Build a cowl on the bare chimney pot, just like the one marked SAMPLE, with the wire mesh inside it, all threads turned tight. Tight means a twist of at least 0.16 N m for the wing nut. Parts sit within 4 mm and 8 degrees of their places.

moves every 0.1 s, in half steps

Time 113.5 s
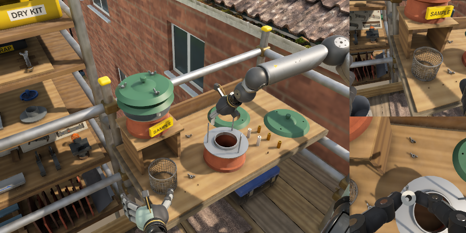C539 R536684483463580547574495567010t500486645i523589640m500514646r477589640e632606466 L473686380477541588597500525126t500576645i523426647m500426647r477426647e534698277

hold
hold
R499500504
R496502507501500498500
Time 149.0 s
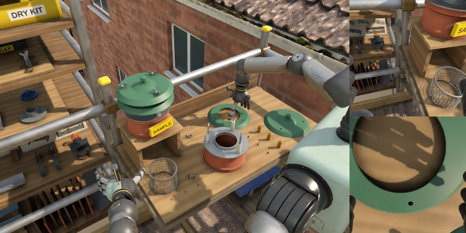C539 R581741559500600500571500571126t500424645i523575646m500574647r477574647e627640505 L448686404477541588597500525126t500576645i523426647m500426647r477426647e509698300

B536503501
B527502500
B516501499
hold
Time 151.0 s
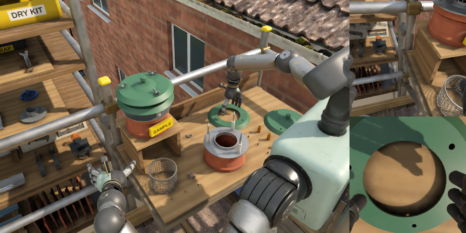C539 R571741568500600500571500571100t500439646i523556647m500557647r477557647e616641513 L439686412477541589597500525126t500576645i523426647m500426647r477426647e500698308

Rt500506500i500496500m500491500r500496500
R501498498t500506500i500496500m500496500r500496500
Rt500507500i500496500m500497500r500496500
R501500498t500498500i500498500m500499500r500498500
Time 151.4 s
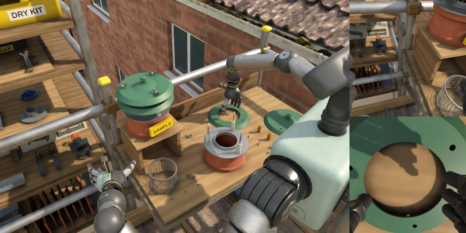C539 R571741568500600500571500571087t500445646i523551647m500550647r477551647e616641513 L439686412477541589597500525126t500576645i523426647m500426647r477426647e500698308

Rt500503500i500496500m500495500r500496500
R500498500t500500499i500499500m500499500r500498500
Rt500505499r500499500
Ri500499500m500499500r500499500
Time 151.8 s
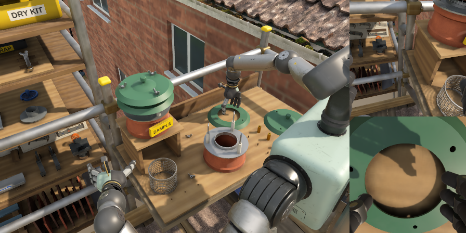C539 R570741568500600500571500571084t500446645i523549647m500548647r477549647e615641513 L439686412477541589597500525126t500576645i523426647m500426647r477426647e500698308

Rt500508500i500496500m500497500r500496500
R501500498t500501500i500500499m500501500r500500499
Ri500501500r500501500
R502498499
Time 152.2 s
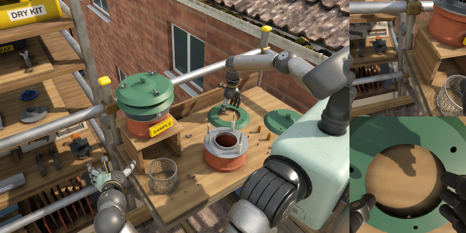C539 R570741568500600500571500571081t500450645i523549647m500549647r477549647e615641513 L439686412477541589597500525126t500576645i523426647m500426647r477426647e500698308

Rt500499500
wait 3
R503498497
hold
hold
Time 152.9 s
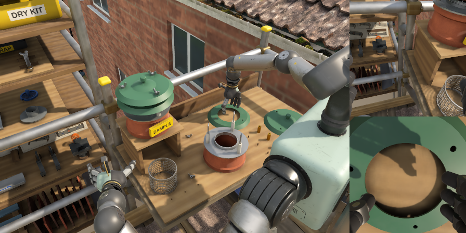C539 R570741568500600500571500571082t500449645i523549647m500549647r477549647e615641513 L439686412477541589597500525126t500576645i523426647m500426647r477426647e500698308

hold
R500518494
R498536491
R498538491
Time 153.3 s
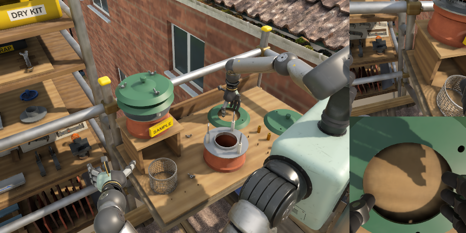C539 R570746567500600500571500571082t500449645i523549647m500549647r477549647e614643513 L439686412477541589597500525126t500576645i523426647m500426647r477426647e500698308

R500530494t500498500i500501500m500502500r500502500
R503526497t500495500i500505500m500505500r500505500
R502522499t500492500i500508500m500509500r500508500
R503512497t500492500i500508500r500507500
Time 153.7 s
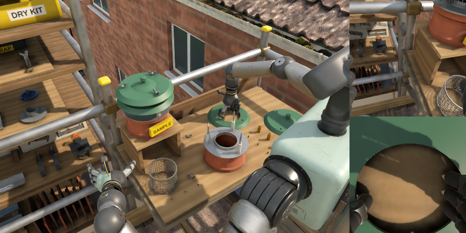C539 R569751567500600500571500571089t500446645i523553647m500553647r477553647e613648512 L439686412477541589597500525126t500576645i523426647m500426647r477426647e500698308

hold
R502500499t500492499i500506499r500504499
Rt500491499i500508499r500505499
Rt500490498r500506499
Rt500489498i500510498r500507499
Rt500488498i500511498r500508499
Rt500487498i500512498r500509499
Rt500485497i500513498
Rt500484497i500514498r500510499
R502498499t500483496i500515497r500511498
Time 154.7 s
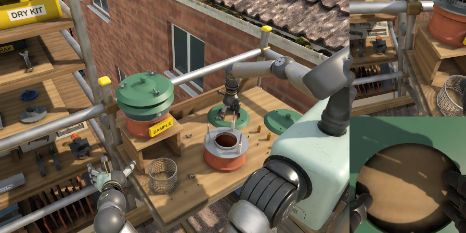C539 R569752566500600500571500571094t500446646i523553648m500558647r477554648e613648512 L439686412477541589597500525126t500576645i523426647m500426647r477426647e500698308

R502478499t500482496i500516497
R503454497t500481495i500517496r500512497
R501434490500502500500t500480495i500517496r500512497
R499426481500504500500t500479495i500518496r500513497
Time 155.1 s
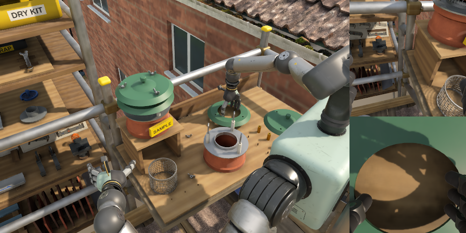C539 R569742565500600500571500570094t500445645i523553648m500558647r477555647e616642513 L439686412477541589597500525126t500576645i523426647m500426647r477426647e500698308

R496410474500506500500i500519495
R498400470500508500500t500478495i500520495r500514497
R494392469500508500500r500515497
R496394468498508499500i500522494r500516496
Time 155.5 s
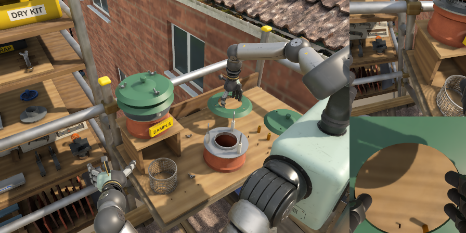C539 R568721559500600501575499566095t500445645i523553647m500558647r477555647e623629514 L439686412477541589597500525126t500576645i523426647m500426647r477426647e500698308

R494392467498508499500t500478494e513438489
R495394465500508500500t500477494i500523494r500517496e508434486
R492396459500510500500i500524494r500518496e508428479
R491402448498510499500t500476493i500525493e506432477
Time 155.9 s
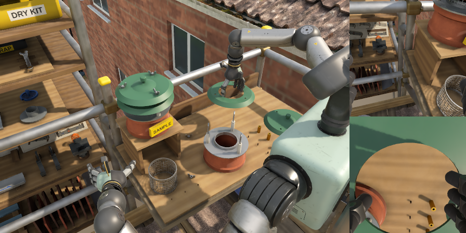C539 R566699551500600501580500560094t500445645i523554647m500558647r477555647e627614511 L439686412477541589597500525126t500576645i523426647m500426647r477426647e500698308

R488412435498510499500r500519495e507432473
R486426420498510499500t500475493i500526493e509442475
R483448409500510500500t500474493i500526493r500519495e509450475
R481466400500510500500i500527493r500519495e507462481
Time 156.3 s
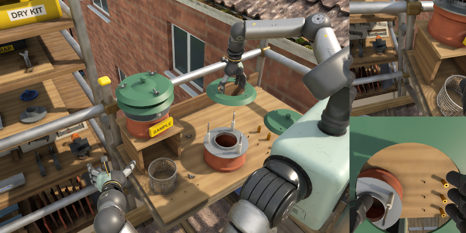C539 R563686536500600501584500555093t500447645i523555647m500558647r477556647e630601506 L439686412477541589597500525126t500576645i523426647m500426647r477426647e500698308

R483486394498510499500t500473493i500527492
R481500393498510501500t500472492i500528492r500520495
R481514393498508501500
R480518395498508499500t500471492i500528491r500520494e478486488
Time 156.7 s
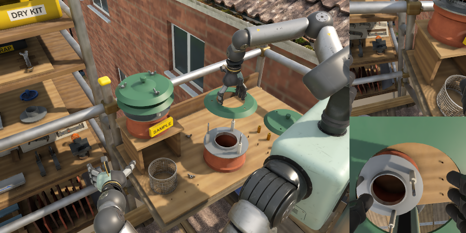C539 R558686511500600500588500548093t500447645i523555647m500558647r477557647e631599505 L439686412477541589597500525126t500576645i523426647m500426647r477426647e500698308

R480520395498508499500t500470491i500529490r500520494e471480484
R481518400500508500500
R487518418500506500500i500530490r500521494
R493518442498504501500t500469491
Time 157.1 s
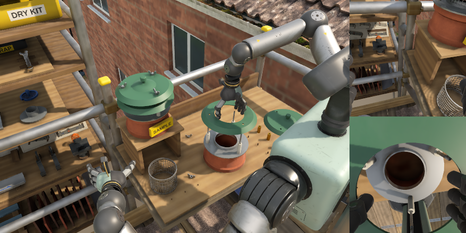C539 R553691491500600501590499543092t500447645i523556647m500558647r477557647e625597502 L439686411477541589597500525126t500576645i523426647m500426647r477426647e500698308

R498526468498502501500i500530490
R501532488t500468490r500521494
R501522496i500530490
Rt500467490i500531490
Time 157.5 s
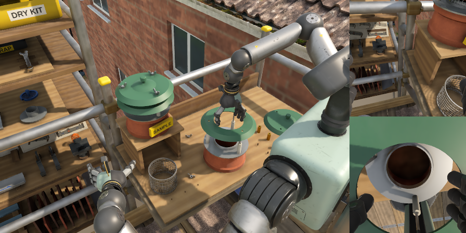C539 R553696489500600500590500543092t500448645i523556647m500558647r477557647e622600504 L439686412477541589597500525126t500576645i523426647m500426647r477426647e500698308

Rr500521494
R504496499
Rt500466489i500532489
hold
Rr500522494
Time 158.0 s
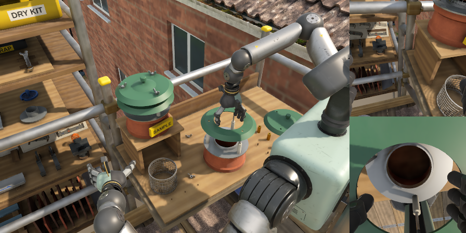C539 R553696489500600500590500543092t500448645i523556647m500558647r477557647e622600504 L439686412477541589597500525126t500576645i523426647m500426647r477426647e500698308

R502502501i500533489
R502508499502502499500
R502510499503502497500
R501510498
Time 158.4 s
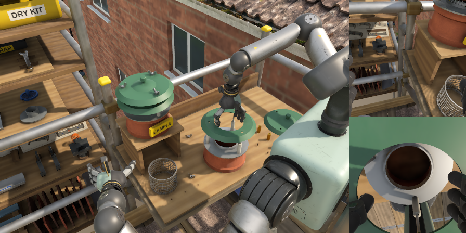C539 R553698489501600501591498542091t500448644i523557647m500558647r477558647e620600503 L439686412477541589597500525126t500576645i523426647m500426647r477426647e500698308

R500508500502500499500i500533488
R502508501
R504510499
R504508499i500534488
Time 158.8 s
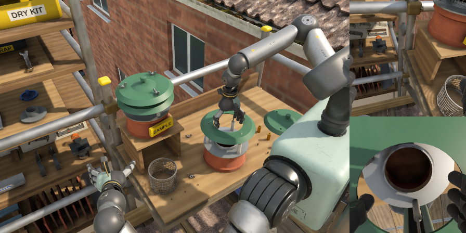C539 R552701489502600502591497542091t500448644i523557647m500558647r477558647e619601504 L439686412477541589597500525126t500576645i523426647m500426647r477426647e500698308

hold
hold
R502516499
R502534499
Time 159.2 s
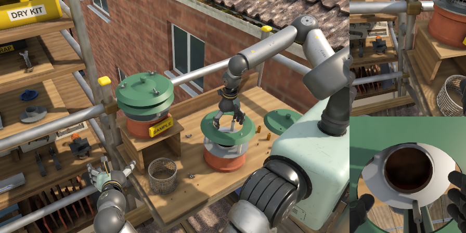C539 R552702489502600502591497542091t500449644i523557647m500558647r477558647e618602504 L439686412477541589597500525126t500576645i523426647m500426647r477426647e500698308

R504544501i500534487
R504542501e486518505
R504538499
R502528499i500535487
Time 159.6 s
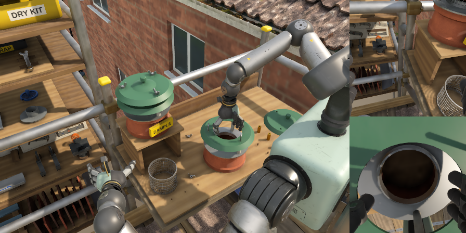C539 R553711489502600502591497542091t500449644i523557647m500558647r477558647e615607505 L439686412477541589597500525126t500576645i523426647m500426647r477426647e500698308

R502516499
hold
hold
hold
